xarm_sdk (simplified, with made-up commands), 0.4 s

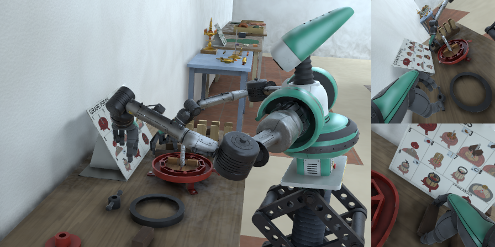R 592 -20 29, -7 20 -98, 94 35 1, 75, tips 15 1 126, 24 90 126, 7 91 125, -10 40 61, -21 40 55. L 468 442 213, 0 0 -100, -44 90 0, 33, tips 16 -23 124, 23 -71 125, 7 -70 126, -10 -41 66, -21 -39 60. Base. Camera -142 1408 697, 39 -86 -32, -91 -42 4
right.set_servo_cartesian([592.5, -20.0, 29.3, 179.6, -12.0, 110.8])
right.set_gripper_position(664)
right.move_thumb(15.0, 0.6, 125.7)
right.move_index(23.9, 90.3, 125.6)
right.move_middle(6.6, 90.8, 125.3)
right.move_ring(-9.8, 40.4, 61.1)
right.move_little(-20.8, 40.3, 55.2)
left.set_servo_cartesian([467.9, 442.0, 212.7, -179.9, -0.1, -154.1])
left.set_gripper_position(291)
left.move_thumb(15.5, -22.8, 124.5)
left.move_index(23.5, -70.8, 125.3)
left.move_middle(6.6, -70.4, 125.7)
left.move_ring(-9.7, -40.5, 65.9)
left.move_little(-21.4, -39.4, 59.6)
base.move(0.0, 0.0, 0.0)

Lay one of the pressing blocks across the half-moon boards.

right.set_servo_cartesian([584.7, -14.8, 69.9, 179.7, -12.0, 110.3])
right.set_gripper_position(534)
right.move_thumb(15.0, 15.6, 126.8)
right.move_index(22.7, 78.5, 125.6)
right.move_middle(5.7, 81.9, 124.3)
right.move_ring(-9.8, 40.8, 57.8)
right.move_little(-21.2, 41.1, 52.2)
left.set_servo_cartesian([467.8, 441.9, 212.7, -179.9, -0.1, -154.1])
left.set_gripper_position(292)
left.move_thumb(15.4, -22.3, 124.5)
left.move_index(23.5, -70.8, 125.2)
left.move_middle(6.6, -70.5, 125.6)
left.move_ring(-9.7, -40.5, 66.0)
left.move_little(-21.2, -39.4, 59.7)
base.move(0.0, 0.2, 0.0)
